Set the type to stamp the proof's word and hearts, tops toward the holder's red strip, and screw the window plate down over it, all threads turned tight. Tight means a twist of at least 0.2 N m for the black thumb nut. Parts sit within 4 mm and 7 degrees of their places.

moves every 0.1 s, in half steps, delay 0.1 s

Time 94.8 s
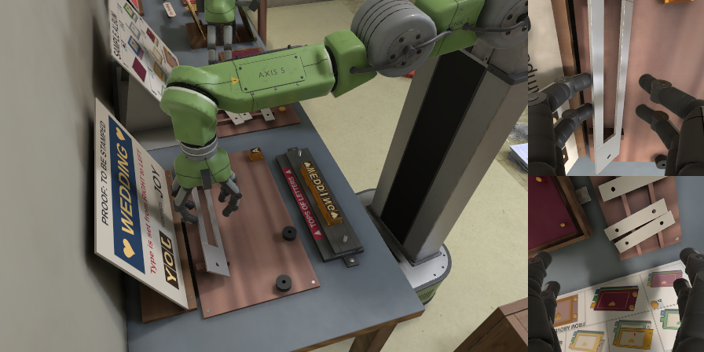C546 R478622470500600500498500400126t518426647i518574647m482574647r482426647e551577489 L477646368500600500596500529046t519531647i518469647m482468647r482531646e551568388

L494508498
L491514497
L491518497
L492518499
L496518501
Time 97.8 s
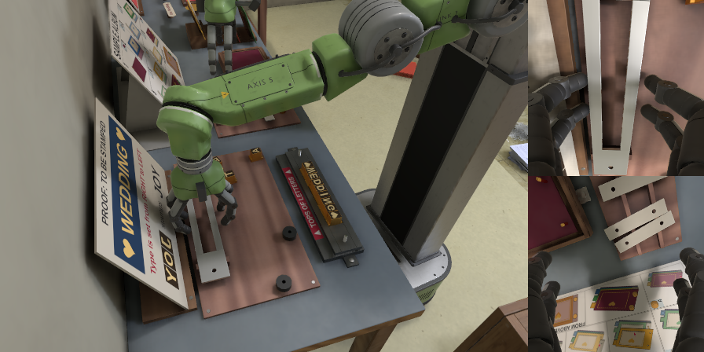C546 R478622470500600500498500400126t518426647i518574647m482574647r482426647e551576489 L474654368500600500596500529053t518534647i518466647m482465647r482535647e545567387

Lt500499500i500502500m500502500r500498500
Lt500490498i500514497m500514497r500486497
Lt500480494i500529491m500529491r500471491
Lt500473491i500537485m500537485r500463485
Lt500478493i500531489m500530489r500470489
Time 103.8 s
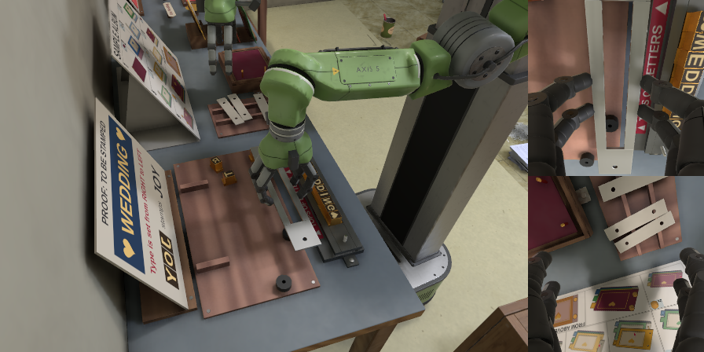C546 R478622470501600500498500400126t518426647i518574647m482574647r482426647e551576489 L517645380499600500596501529047t518531647i518469647m482469646r482531647e594580400

L574504519t500494498i500508498m500509498r500491498
L562504517t500495499i500506499m500507499r500493499
L545506511t500496499m500506499r500494499
L527506507t500495499i500507499m500508499r500492499
L511506504t500494499i500509498m500509498r500491498
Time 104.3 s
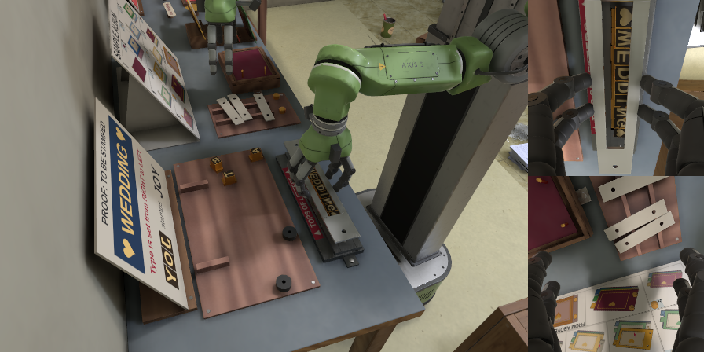C546 R478622470500600500498500400126t518426647i518574647m482574647r482426647e551576489 L533647384500600500596500529047t518531646i518468647m482469646r482532647e608580404

L504504501m500510498r500490498
L502502501500502500500
Li500508498m500509498r500491498
hold
hold
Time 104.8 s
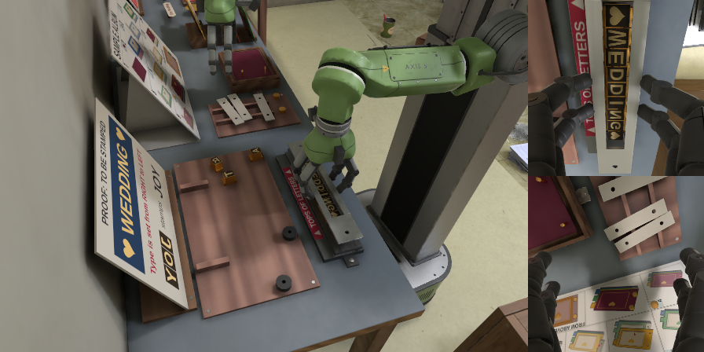C546 R478622470500600500498500400126t518426647i518574647m482574647r482426647e551576489 L534648385500600500596500528047t518531646i518469646m482469646r482531647e608581404

L502502501
L501506503
L501508503
L502506501
L502504501
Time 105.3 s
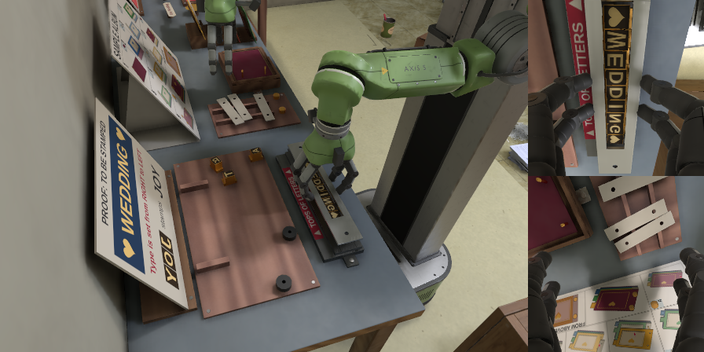C546 R478622470500600500498500400126t518426647i518574647m482574647r482426647e551576489 L534649385500600500596500528047t518531646i518469646m482469646r482531647e608581404

L502504501
L502508501
L502510501500498500500
L502510501
L502510501
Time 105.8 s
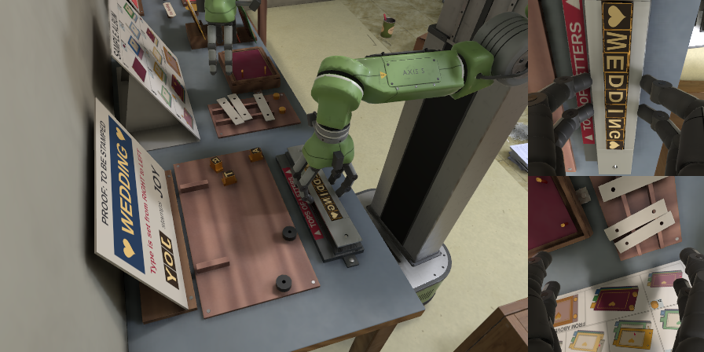C546 R478622470500600500498500400126t518426647i518574647m482574647r482426647e551576489 L534652385500600500596500529047t518531647i518469646m482469646r482531647e608582404

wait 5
L502500501
hold
hold
L502504501t500495499i500506499m500507499r500494499
L502506501t500498500i500502500m500502500r500498500
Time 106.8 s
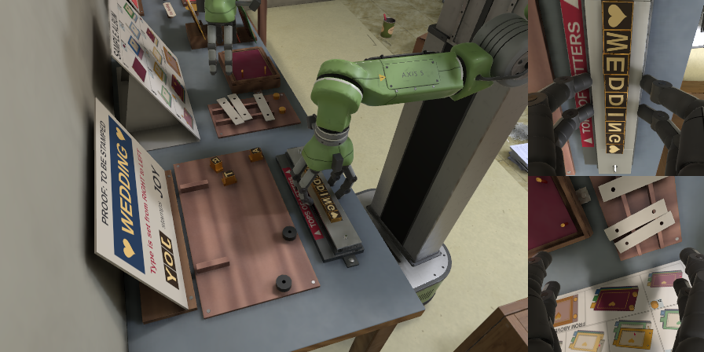C546 R478622470500600500498500400126t518426647i518574647m482574647r482426647e551576489 L533653385500600500596500529047t518531647i518469646m482469646r482532647e608582404

Lt500501500i500499500m500499500r500501500
L502502501t500501500i500499500m500498500r500501500
L502484501t500502500i500498500m500498500r500502500
L503464499t500503500i500498500m500498500r500502500
L496452492496500499500t500504500i500497500m500496500r500504500
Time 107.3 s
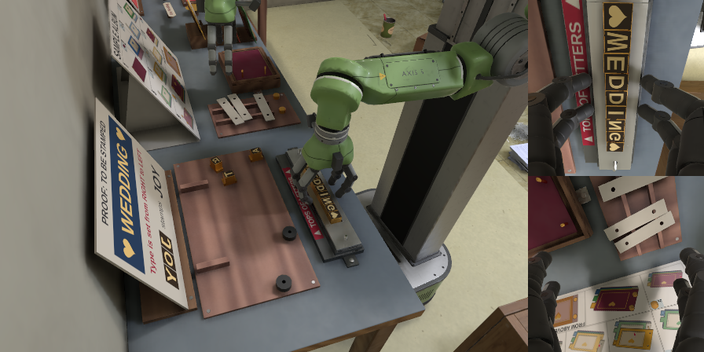C546 R478622469501600500498500400126t518426647i518574647m482574647r482426647e551576489 L533649385500600500596500529052t518534647i518466646m482467646r482534647e608581404

L489452482491500497500i500497500r500503500
L479462463480500495500
L467476447473500493500
L457492433467500491500
L454502423461498489500
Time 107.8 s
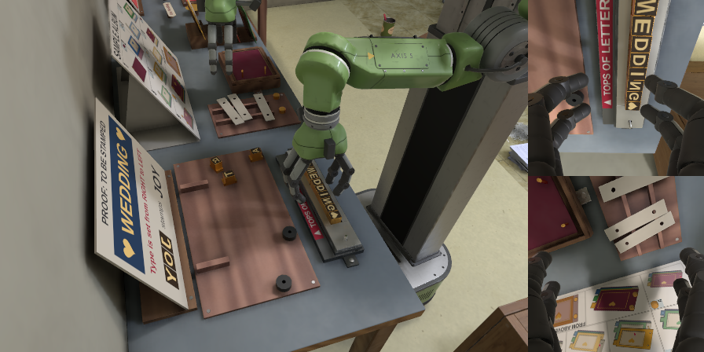C546 R478622470500600500498500400126t518426647i518574647m482574647r482426647e551576489 L527642373506598481596500529057t518536647i518464646m482464646r482536647e598579401

L455510428463498490500
L462516438467500491500
L474516457476502496500
L488510475484502499500
L496506488
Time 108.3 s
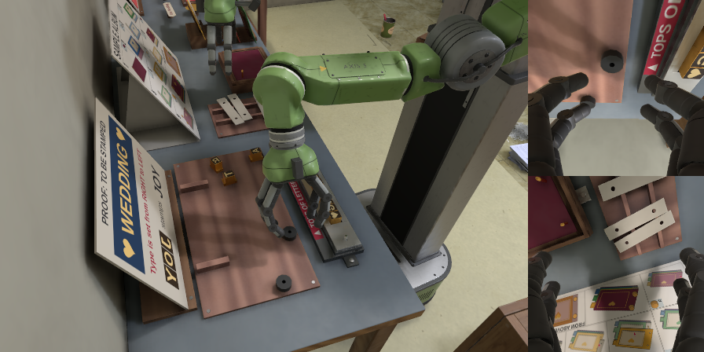C546 R478622470500600500498500400126t518426647i518574647m482574647r482426647e551576489 L518645357513590458596500529057t518536647i518464646m482464646r482536647e585582399

L501502498
hold
hold
L501518498
L503536499
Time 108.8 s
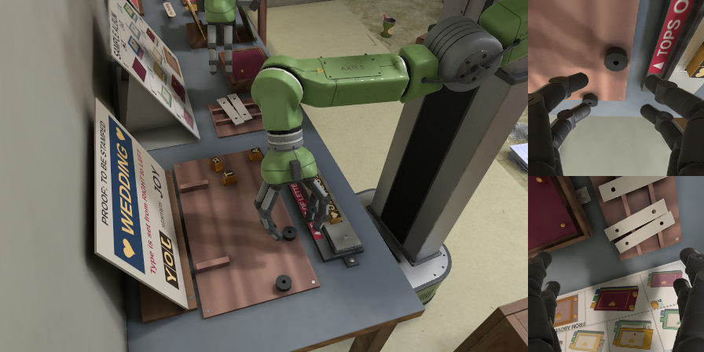C546 R478622470500600500498500400126t518426647i518574647m482574647r482426647e551576489 L517647357513589457596500529057t518536647i518464646m482464646r482536647e585582399

L503538499
L502528501
L502516501
hold
hold
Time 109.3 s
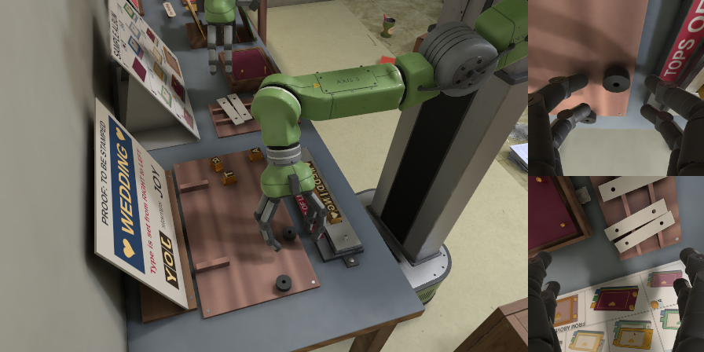C546 R478622470500600500498500400126t518426647i518574647m482574647r482426647e551576489 L518653357513589457596500529057t518536647i518464646m482464646r482536647e584584399

hold
Lt500494500i500505500m500505500r500494500
Lt500489500i500511500m500511500r500489500
Lt500488500i500512500m500512500r500488500
Lt500488500i500512500m500512500r500488500
Lt500495500i500510500m500511500r500490500
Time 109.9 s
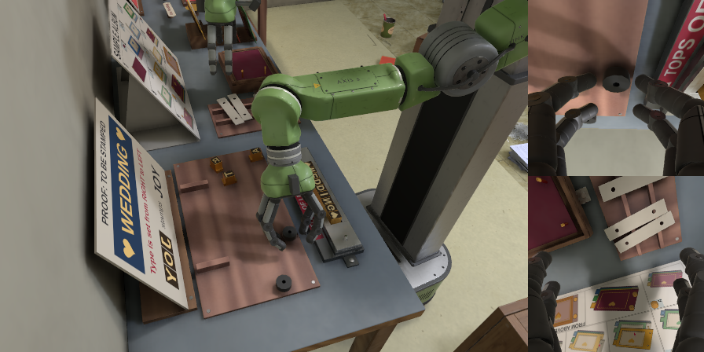C546 R478622470500600500498500400126t518426647i518574647m482574647r482426647e551576489 L518653357513589457596500529032t518523647i518475646m482475646r482524647e584584399

Lt500495500i500505500m500504500r500495500
Lt500496500i500504500m500504500r500496500
Lt500486495i500517493m500516493r500483493
Lt500475488i500535482m500533483r500466482
Lt500473485i500539477m500534480r500466479
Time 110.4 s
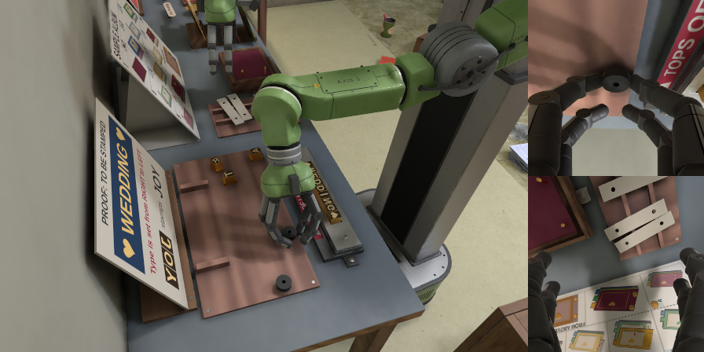C546 R478622470500600500498500400126t518426647i518574647m482574647r482426647e551576489 L518653357513589457596500529021t518517646i518481646m482494641r482505641e584584399

L502494501t500478489i500532483m500517491r500483490
L502484501t501483492i500528487m500512494r500488494
L502470501t501485494i500525489m500509496r500490496
L502458501t500486494i500523490m500508496r500492496
L502456507t500487495i500522491m500507497r500492496
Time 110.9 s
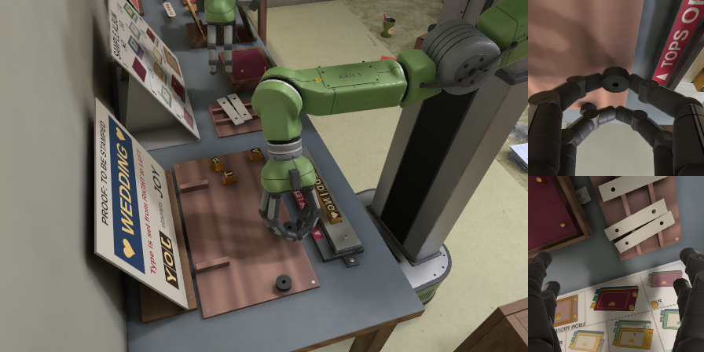C546 R478622470500600500498500400126t518426647i518574647m482574647r482426647e551576489 L518648357513589457596500529021t519517646i518481646m482494641r482505642e585582399

L505466516t500488495i500521492m500506498r500493497
L507478534i500520492m500505498r500494497
L510490556t500488496m500505498r500495498
L514498577t500489496i500519492
L516500590m500504498r500496498
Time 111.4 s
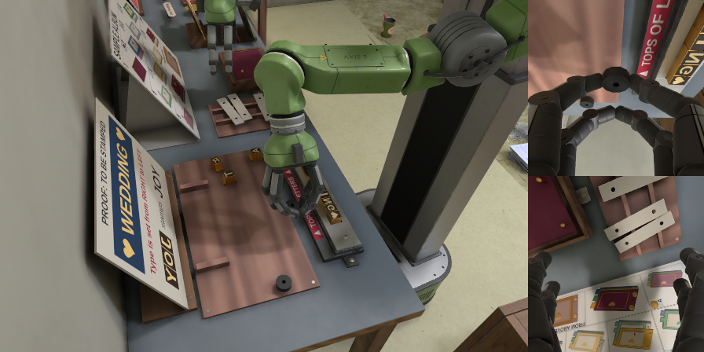C546 R478622470500600500498500400126t518426647i518574647m482574647r482426647e551576489 L519643369513589456596501529021t519518646i518481646m482494642r482506642e588581403

L518500597i501517493
L518500601i501516494m500503499r500497498
L518500601t499489496i501516494
L516502601i501516494
L516504594i501517493
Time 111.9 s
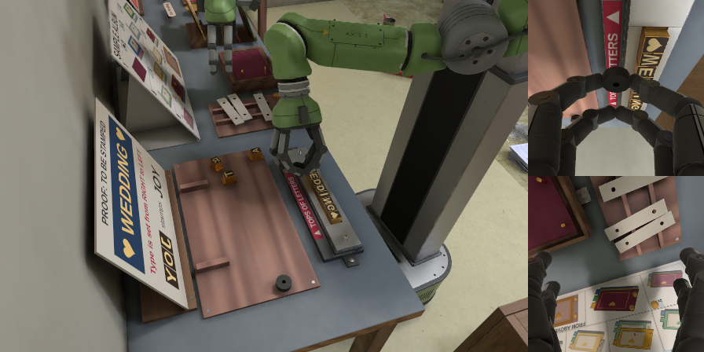C546 R478622470500600500498500400126t518426647i518574647m482574647r482426647e551576489 L523643396513589456596501529021t518518646i518481646m482493642r482506642e591578409

L514504583i501518493m500504498r500496498
L512504565
L508502545
L507502523
L504500508
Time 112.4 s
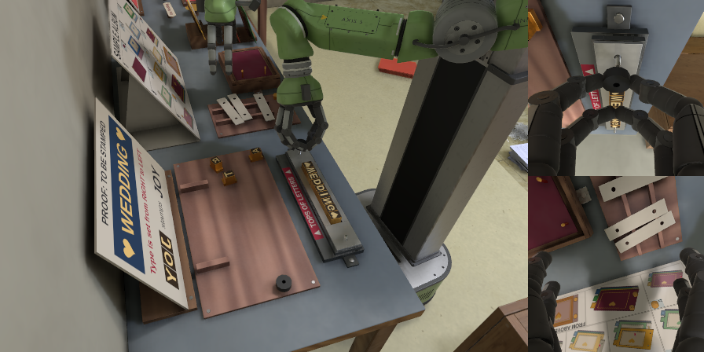C546 R478622470500600500498500400126t518426647i518574647m482574647r482426647e551576489 L526644411513589456596500529021t518518646i518481646m482494642r482506642e589576412

hold
hold
hold
L500504500e497508501
Re498500499 L501510498e496512501
L501512498
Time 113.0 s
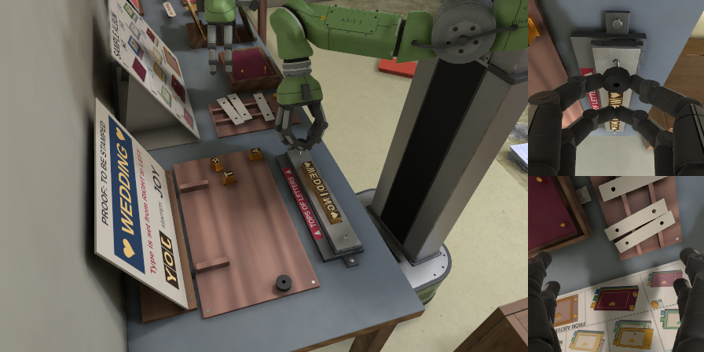C546 R478622470500600500498500400126t518426647i518574647m482574647r482426647e551576489 L525645411513589456596500529021t518518646i518481646m482494642r482506642e589577413

L501512498
L503512499
L502510501
hold
Li501517493
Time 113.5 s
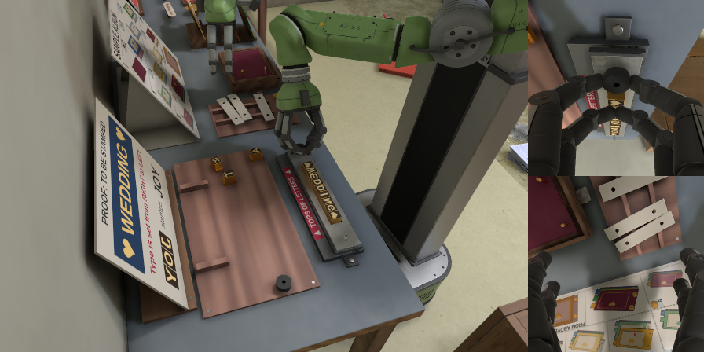C546 R478622470500600500498500400126t518426647i518574647m482574647r482426647e551576489 L525648411513589456596500529021t518519646i518481646m482494642r482506642e589579413

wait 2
Lt500494498i500509497m500502499r500498499
Lt500501500i500501500m500501500r500499500
Li500499500m500499500r500501500
Lt500501500i500498500m500498500r500502500
L502500501t500501500i500498500m500497500r500502500
Lt500502500i500497500m500497500r500503500
Lt500509499i500492500m500486502r500514502
Lm500484503r500516503
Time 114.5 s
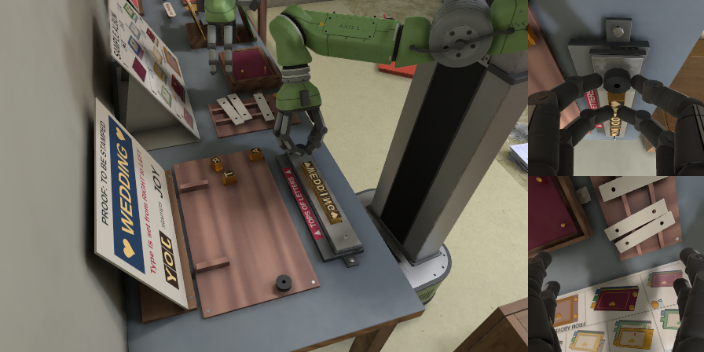C546 R478622470500600500498500400126t518426647i518574647m482574647r482426647e551576489 L525648412513589457596500529032t518524647i518476646m482488642r482512643e588579413

Lt501504500i500495500m500486503r500515503
Lm500491503r500509503
L510500501m500495502r500505502
L523500506r500503501
L527500520
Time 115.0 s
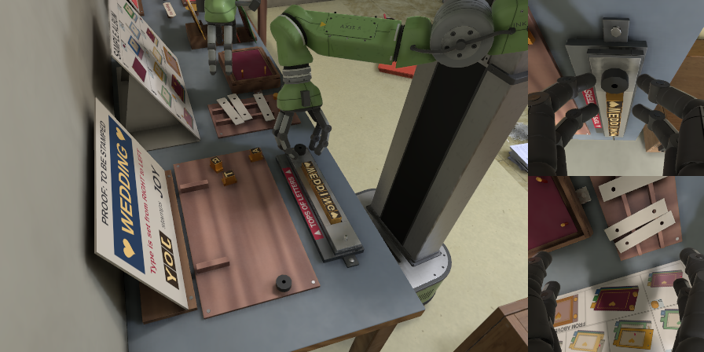C546 R478622470501600500498500400126t518426647i518574647m482574647r482426647e551576489 L527648412513589457596500529041t519528647i518472646m482472647r482527647e590579412

L519500538m500499500
L520500541
L530500529i500507499
L539500505
L539500477i500501500
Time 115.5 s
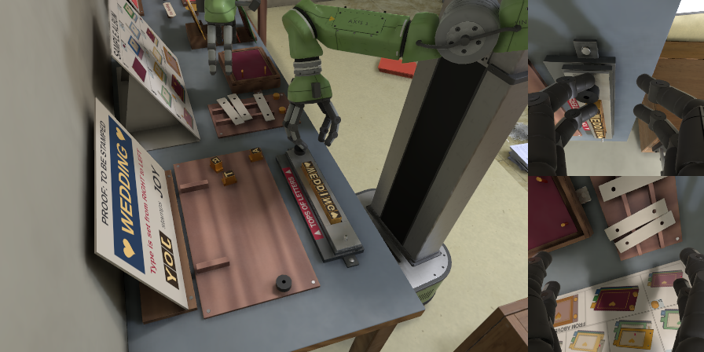C546 R478622470501600500498500400126t518426647i518574647m482574647r482426647e551576489 L534648419513589456596501529041t519528647i518472646m482472647r482528647e594577413

L529500457
L512500445
L492502449i500494502
L472504465i500490503
L460504493i500488503
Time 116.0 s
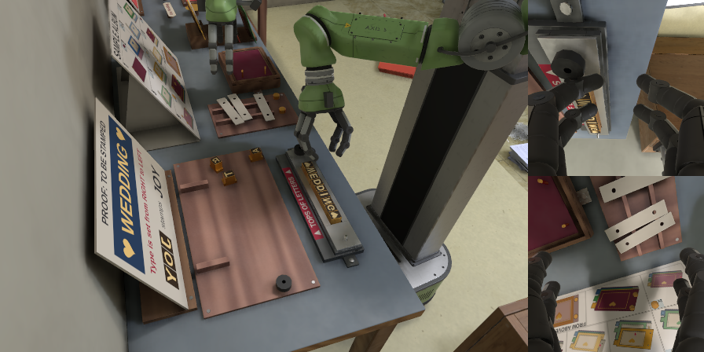C546 R479622470500600500498500400126t518426647i518574647m482574647r482426647e551576489 L535648409513589457596501529034t519528647i518479645m482472647r482528647e598578409

L459502522i500487503
L470500545i500489501
L488500559i500495500
L510500552500500500500i500501499
L530498531i500505499
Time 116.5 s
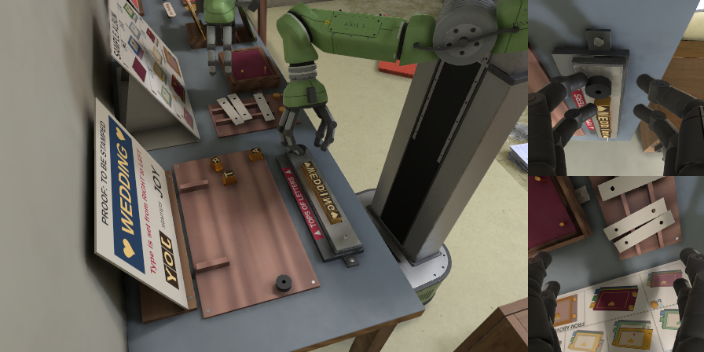C546 R478622470501600500498500400126t518426647i518574647m482574647r482426647e551576489 L530648418513589456596500530049t519528647i518464648m482470647r482528647e591577414

L539498503i500506499
L540500482i500506499m500509498
L533500458i500513499m500515498
L523500438i500522498m500513498
L510500427i500527498m500503500
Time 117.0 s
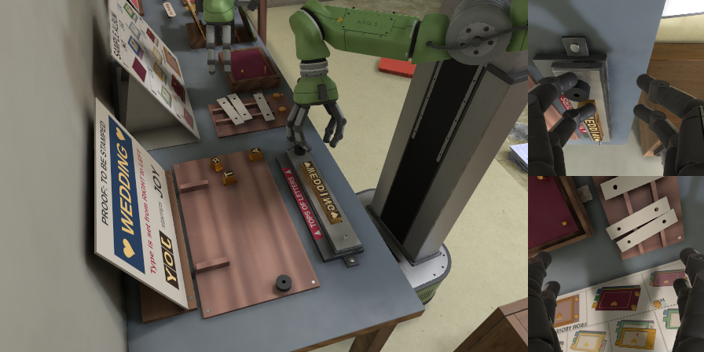C546 R477623472501600500498500400126t518426647i518574647m482574647r482426647e551576490 L534648417511591459597500526063t519528647i518450647m482473646r482528647e598577410

L497502434i500533497m500499500
L484504473i500541495
L471502518i500529494
L471498547
L484498566i500511496
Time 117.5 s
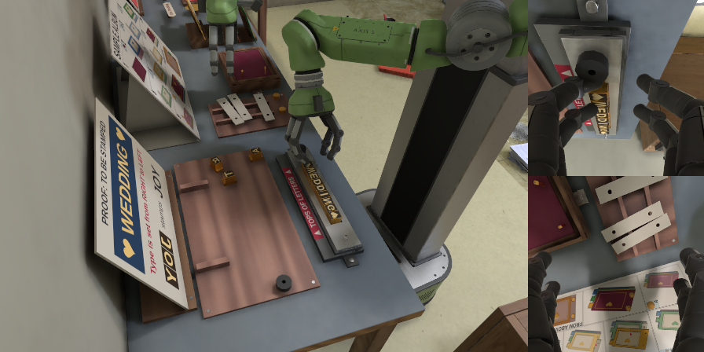C546 R479622468500600501499501400126t518426647i518574647m482574647r482426647e551576489 L531649408514588455595500531034t519528647i518479646m482472646r482528647e592578411

L500498576i500509496
Re500498500 L524498561e513504506
L545498517i500524493
L547500480i500511496
L533500452i500491503
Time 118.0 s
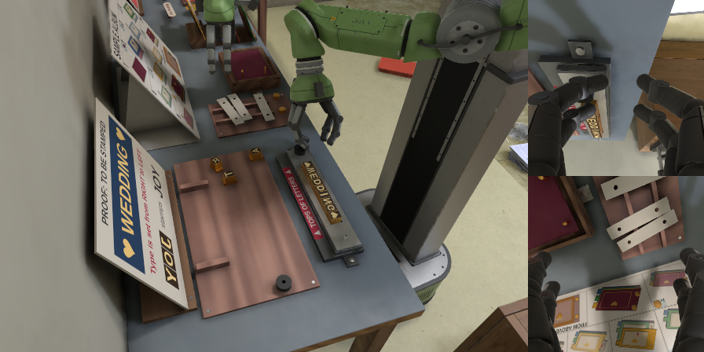C546 R478622471501600500498500400126t518426647i518574647m482574647r482426647e551576490 L536648419513589456596501530026t519528647i518487642m482471646r482528647e596578412

L512500441i500486504
L487502451i500487504
L469502473i500489502
L461500502i500490502
L461500527i500490502
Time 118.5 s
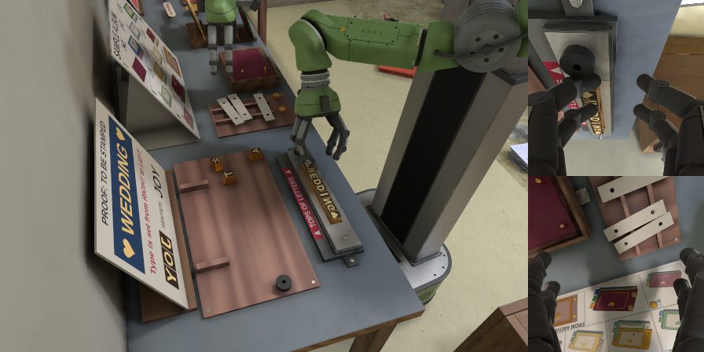C546 R478622469500600500498500400126t518426647i518574647m482574647r482426647e551576489 L533649408514589457595500530039t519528647i518474646m482471646r482528647e596579410

L472498545
L490498560i500498500
L512498551i500502499
L531498532i500505499
L540500505i500505499
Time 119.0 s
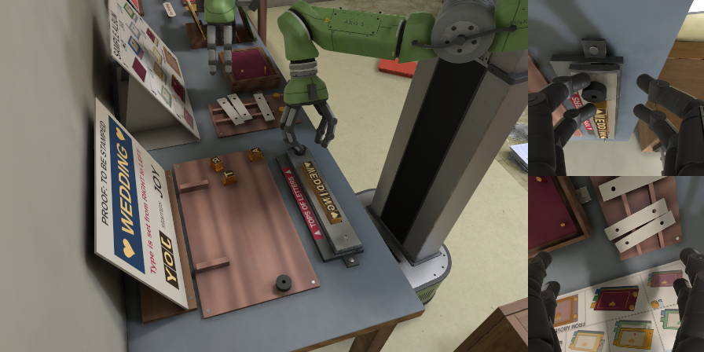C546 R478622470500600500498500400126t518426647i518574647m482574647r482426647e551576489 L532648420513589456596500530046t519528647i518467647m482471646r482528647e592577414

L543500474
L528500455
L511500443
L491502446
L472504463i500490503
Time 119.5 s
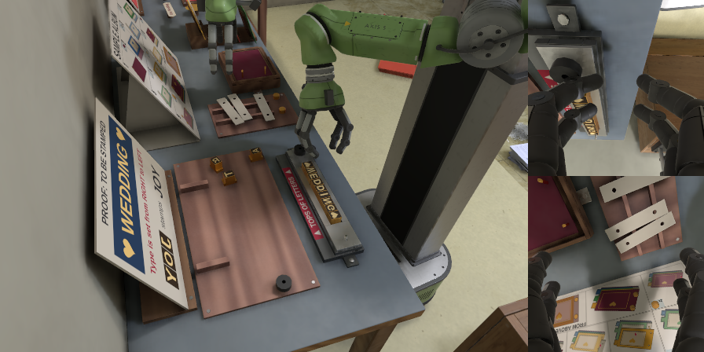C546 R479622470500600500498500400126t518426647i518574647m482574647r482426647e551576489 L537648410513589457596501529034t519528647i518479644m482471646r482528647e599578409

L461504491i500489503
L459502522i500489503
L469500547i500491501
L488498561i500496500
L512498553i500501499
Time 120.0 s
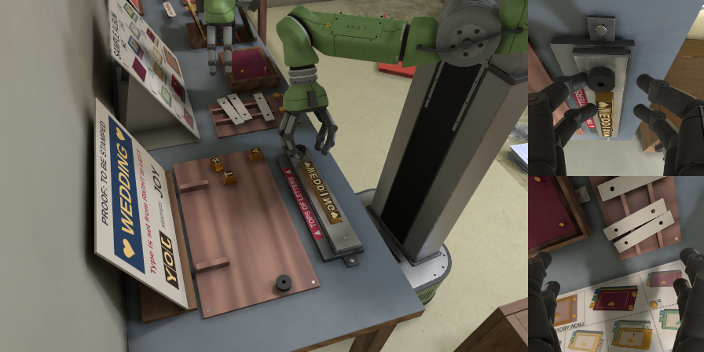C546 R478622469501600501498501400126t518426647i518574647m482574647r482426647e551576489 L529649416514589456595500530048t519528647i518464648m482471646r482528647e590577413

L531498532i500503499
L541500503i500505499
L543500474i500505499
L529500453i500504500
L511500443
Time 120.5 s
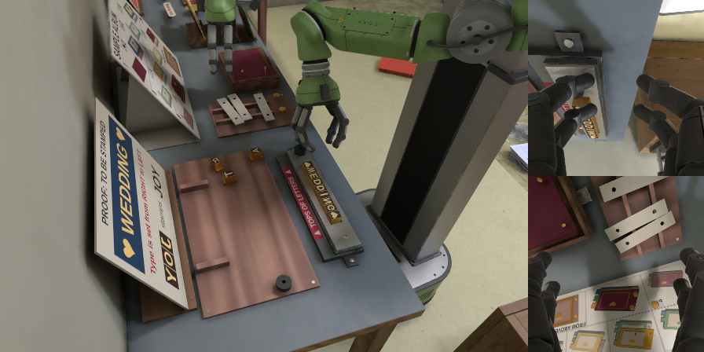C546 R478622470500600500498500400126t518426647i518574647m482574647r482426647e551576489 L537648416513589457596501529037t519528647i518476645m482471646r482528647e598576411

L491502446
L470502464i500491502
L460502493i500490502
L461502523i500489502
L467500546
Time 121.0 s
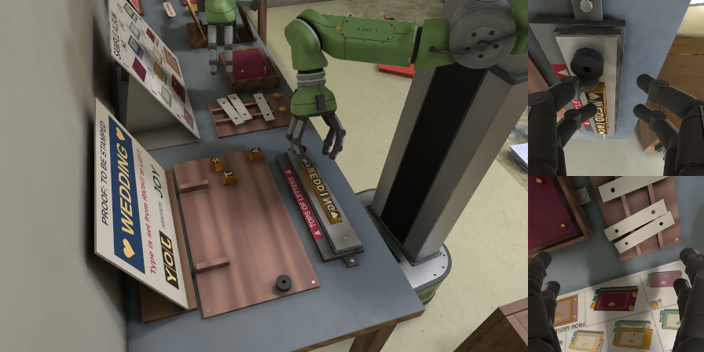C546 R478622469500600501498501400126t518426647i518574647m482574647r482426647e551576489 L531649409514589456595500530043t519528647i518470647m482471646r482528647e593577411

L477498560i500496500
L485498537506502502500i500501500
L485498489513502505500i500504499
L488500460517500506500i500505499
L497502465515500505500
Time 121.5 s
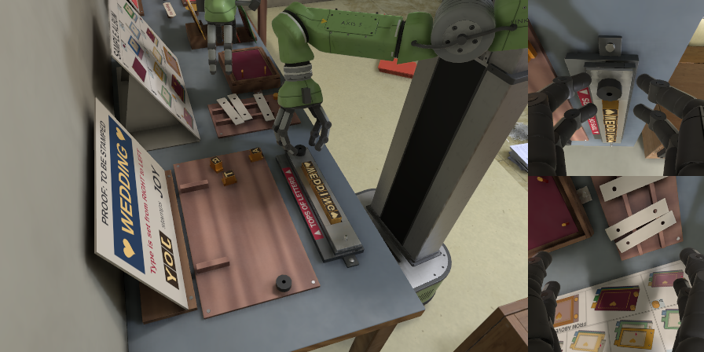C546 R478622470500600500498500400126t518426647i518574647m482574647r482426647e551576489 L525649413511592463596500529044t519528647i518468647m482471646r482528647e590577411

L502500482509500503500i500503500
hold
hold
hold
hold
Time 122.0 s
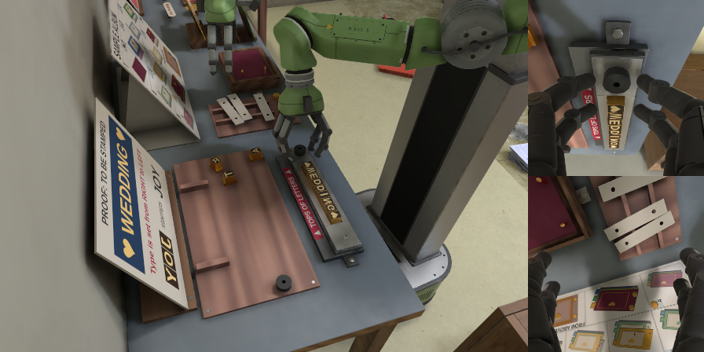C546 R478622470500600500498500400126t518426647i518574647m482574647r482426647e551576489 L525649411510594467596500529041t519528647i518471647m482471646r482528647e592577410

L515500505489500496500
L526498515477500492500
L521496532480500495500
L514498547
L524500540i500507499
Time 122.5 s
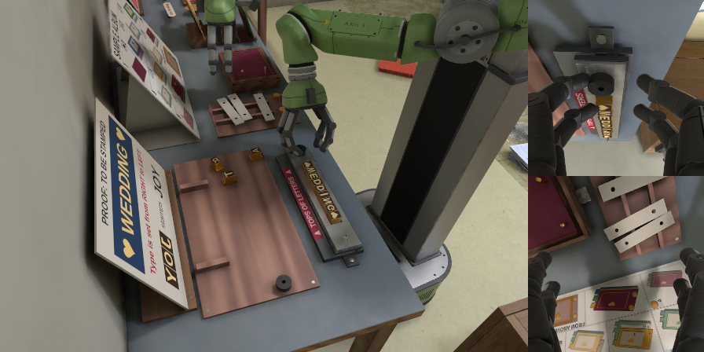C546 R478622469500600500498500400126t518426647i518574647m482574647r482426647e551576489 L529648417513589456596501529046t519528647i518467647m482471646r482528647e590576414

L538498519i500506499
L542498487i500502499
L538500462
L522500448i500499500
L500500443
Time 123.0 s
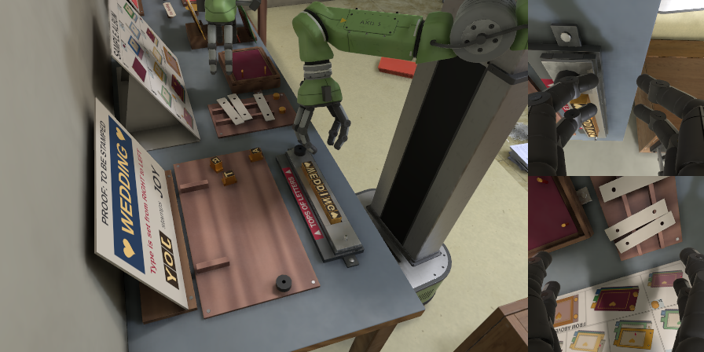C546 R479622470500600500498500400126t518426647i518574647m482574647r482426647e551576489 L538648414512589457596501529036t519528647i518477645m482471646r482528647e598576410

L479502455i500493502
L465504478i500492502
L458500511i500494501
L464498536i500495501
L484498554i500498500
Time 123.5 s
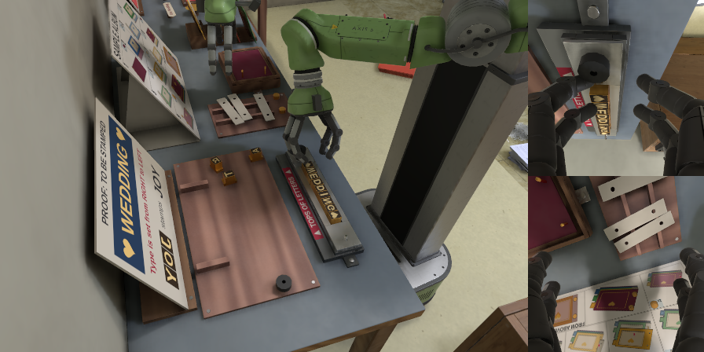C546 R478622469500600501498501400126t518426647i518574647m482574647r482426647e551576489 L529649411514589456595500530046t519528647i518467647m482471646r482528647e592576412

L503498558i500502499
L524498542i500506499
L538498517
L542500487i500503500
L536500464
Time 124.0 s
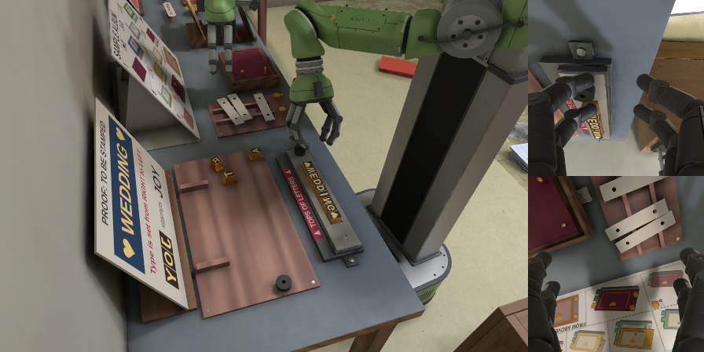C546 R478622470500600500498500400126t518426647i518574647m482574647r482426647e551576489 L535648419513589456596501529042t519528647i518470647m482471646r482528647e594575413

L520500448
L502500444
L481502456i500494501
L465502478i500492501
L459500509i500493501
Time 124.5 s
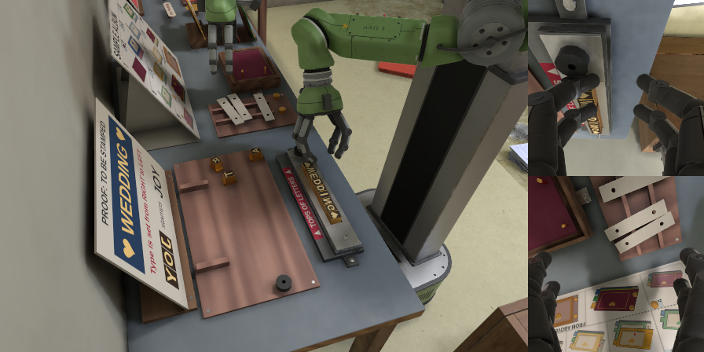C546 R479622470500600500498500400126t518426647i518574647m482574647r482426647e551576489 L534648408513589457596500529038t519528647i518475646m482471646r482528647e596576410

L462500536i500493501
L474498552i500495501
L486498552502502501500
L487498513509502503500i500503500
L488500468517500506500i500504499
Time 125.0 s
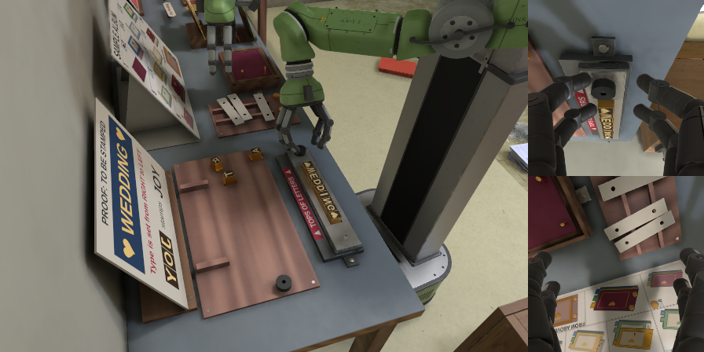C546 R478622470500600500498500400126t518426647i518574647m482574647r482426647e551576489 L527648417513590458596500529045t519528647i518467647m482471646r482528647e589575414

L493500459517500506500i500504499
L500500475513500505500
L501500490
hold
hold
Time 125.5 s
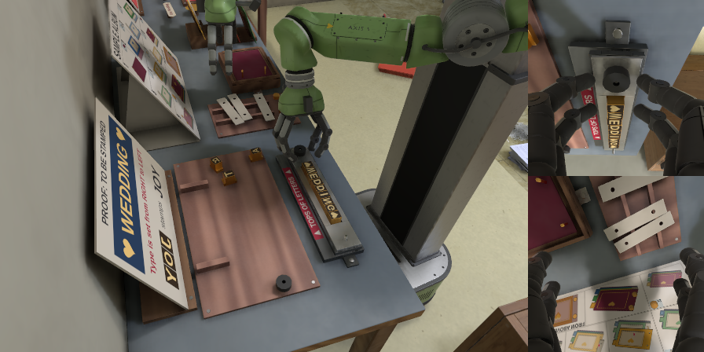C546 R478622469500600500498500400126t518426647i518574647m482574647r482426647e551576489 L525649411510594467596500530042t519528647i518471646m482471646r482528647e592576410

hold
Lt500497500i500502500m500502500r500497500
Lt500492500i500508500m500508500r500491500
L503500499t500488500i500512500m500511500r500488500
L503500499t500488500i500512500m500511500r500488500
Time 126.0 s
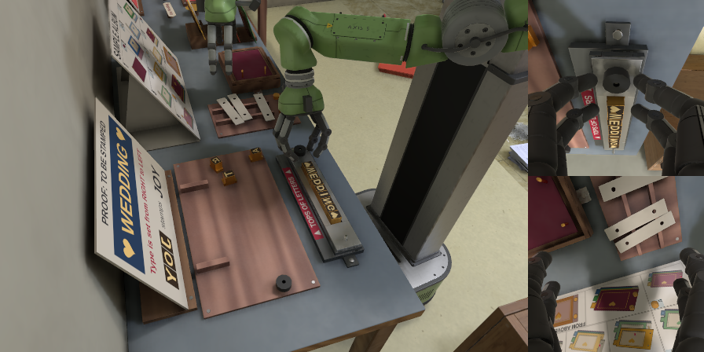C546 R478622470500600500498500400126t518426647i518574647m482574647r482426647e551576489 L525649411510594467596500529028t519521647i518477647m482477646r482521647e592576410

Lt500498500i500510500m500509500r500495500
Lt500501499i500499500m500505500r500495500
Lt500496499i500504499m500501500r500498500
Lt500482493i500522491m500517492r500480491
Lt500470486i500539479m500533480r500465479
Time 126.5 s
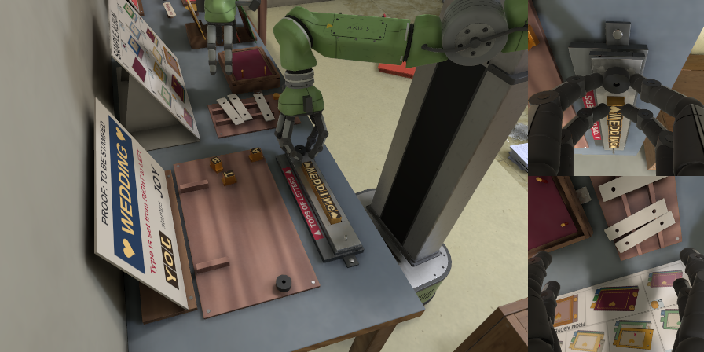C546 R478622470500600500498500400126t518426647i518574647m482574647r482426647e551576489 L525649411510594467596500530023t519519647i518480647m482489645r482510645e592576410

Lt500463478i500548467m500540470r500460469
Lm500534475r500467474
Li500548467r500467475
L500498500500506500500
L498498499500536500500
